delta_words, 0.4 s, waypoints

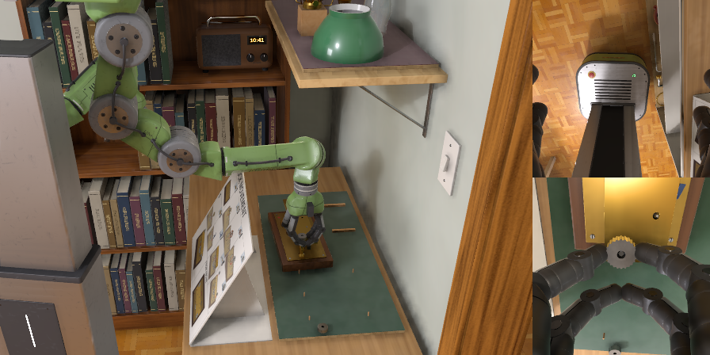R 97 876 1209, 0 100 0, 98 0 22, 19, tips 18 -17 147, 18 18 147, -18 6 143, -18 -6 142. L -399 725 1520, 0 100 0, 99 0 -11, 126, tips 18 74 147, 18 -74 147, -18 -74 147, -18 74 147. Base. Camera 983, 0 50 87, 100 0 0

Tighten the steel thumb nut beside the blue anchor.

R left 2 cw 7 open 5t500497500i500503500m500503500r500497500 L right 0 tipaway 0 B500500500
